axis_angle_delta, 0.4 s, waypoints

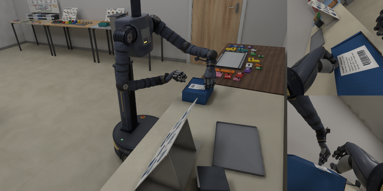R 422 -13 864, 97 -2 -26, 26 -10 96, 19, tips 15 29 124, 21 63 125, 4 63 125, -13 64 122, -28 66 109. L 584 -15 834, 0 -1 -100, -17 98 0, 0, tips 12 -45 123, 20 -51 125, 4 -51 125, -12 -51 121, -28 -53 109. Base. Camera 889 -1416 1543, -44 76 -48, 88 47 -6

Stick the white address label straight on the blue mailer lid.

right position: 0.1 0.0 -0.1; rotation: -0.58 0.73 -0.36 0.1; gripper: 1.8; thumb: 0.0 0.1 0.0; index: 0.0 0.0 0.0; middle: 0.0 0.0 0.0; ring: 0.0 0.0 0.0; little: 0.0 0.0 0.0
left position: 0.1 0.2 -0.6; rotation: 0.96 0.25 0.07 0.4; gripper: 0.0; thumb: 0.2 -0.1 -0.1; index: 0.2 0.2 0.0; middle: 0.0 -0.1 0.0; ring: 0.0 0.0 0.0; little: 0.0 -0.1 0.0
base: 0.0 0.0 0.0
